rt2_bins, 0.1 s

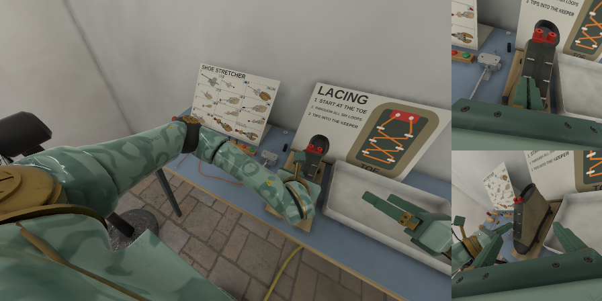R 500 -168 205, 58 72 -38, 61 -69 -38, 95. L 529 20 131, 86 2 -52, 3 -100 0, 3. Base. Camera 135 43 573, 58 37 -72, 54 -84 0

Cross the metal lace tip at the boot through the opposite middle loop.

0 130 142 126 129 127 130 126 131 128 136 120 123 112 255 128 128 128
